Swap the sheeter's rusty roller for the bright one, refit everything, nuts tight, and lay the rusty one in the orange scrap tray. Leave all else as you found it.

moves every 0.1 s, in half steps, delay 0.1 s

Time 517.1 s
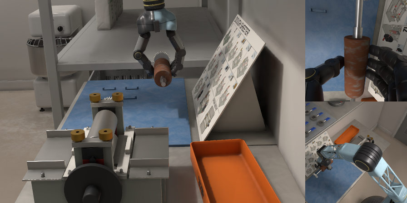C520 R503588562509600500600491499043t500465675i530532678m500532678r470532678e413441563

R493464373498498494500
R495468373499496493500
R501472371499496493500
R504478368499498493500
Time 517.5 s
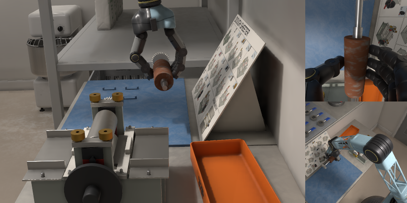C520 R503583536514599500599486502043t500465675i530532678m500532678r470532678e408436548

R506482370499498493500
R508486370499498493500
R512490368499498493500
R517494371501498494500
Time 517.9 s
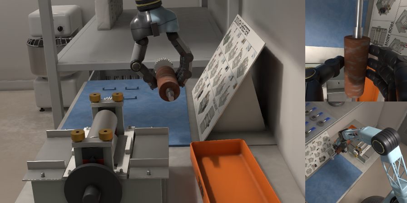C520 R505580508519598500598481503043t500465675i530532678m500532678r470532678e407436532

R523496372
R532498374
R540502378
R551506382
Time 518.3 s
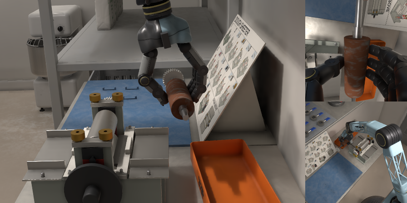C520 R511581482520598501598480504043t500465675i530532678m500532678r470532678e410442516

R559512386
R568524397
R571536407
R568544422
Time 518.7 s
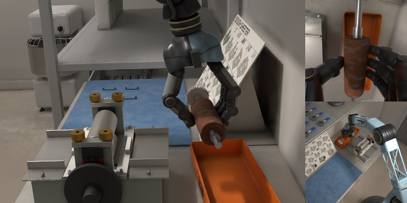C520 R525586459519598502598481504043t500465675i530532678m500532678r470532678e418458502

R559546440
R544544459
R531540475
R516530487
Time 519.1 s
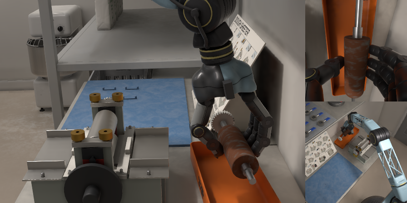C520 R536597447519598501598481504043t500465675i530532678m500532678r470532678e428480494

R505520496
R501506502
R500496503
hold
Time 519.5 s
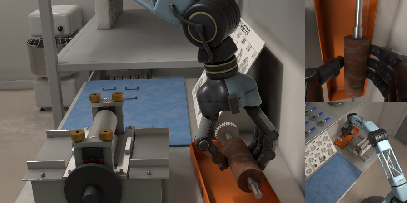C520 R538602446520598501598480504043t500465675i530532678m500532678r470532678e430486493

R498492501499500498500
hold
hold
hold
hold
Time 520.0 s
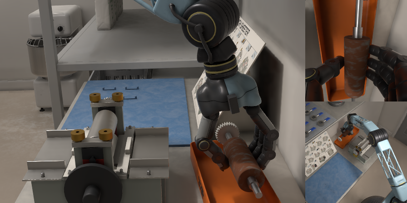C520 R538602446521598501598479504043t500465675i530532678m500532678r470532678e430485493

R498492501
R498490501
hold
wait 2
R496502501
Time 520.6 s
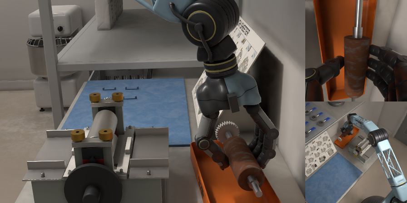C520 R538602446521598500598479504043t500465675i530532678m500532678r470532678e430485493

R493512501
R493530501500502500500
R493540501
R494542502
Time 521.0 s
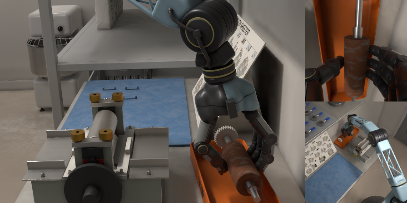C520 R537606446521598500598479504043t500465675i530532678m500532678r470532678e430487493

R497532500
R497518500
R498512501t500521494i500487497m500488497r500487497
R498504501t500507498i500496499m500496499r500496499
